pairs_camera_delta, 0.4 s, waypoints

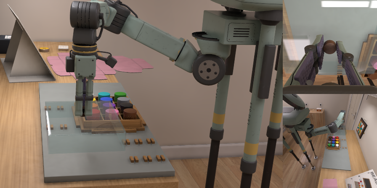R -157 34 1262, -6 95 30, -22 -31 93, 24. Base. Camera 576, 6 -95 -30

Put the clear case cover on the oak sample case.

position x=+26 y=-64 z=+124 rotation rx=+0.1 ry=+0.1 rz=-0.1 grip=-24 | base forward=+0 left=+0 turn_left=+0.0
